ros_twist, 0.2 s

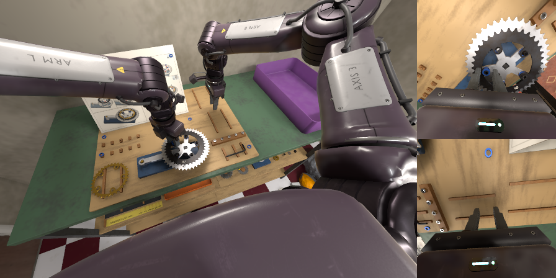R 594 -215 936, 0 0 -100, 100 0 0, 31. L 446 6 939, 0 0 -100, -79 -61 0, 26. Base. Camera 124 -25 1388, 53 -19 -83, -33 -94 0

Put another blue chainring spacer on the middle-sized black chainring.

right_twist: {linear: {x: 0.002, y: 0.013, z: 0.000}, angular: {x: 0.00, y: 0.00, z: 0.00}}
right_gripper: {position: 0.031}
left_twist: {linear: {x: 0.003, y: 0.001, z: 0.022}, angular: {x: 0.00, y: 0.00, z: 0.00}}
left_gripper: {position: 0.026}
cmd_vel: {linear: {x: 0.000, y: 0.000}, angular: {z: 0.00}}
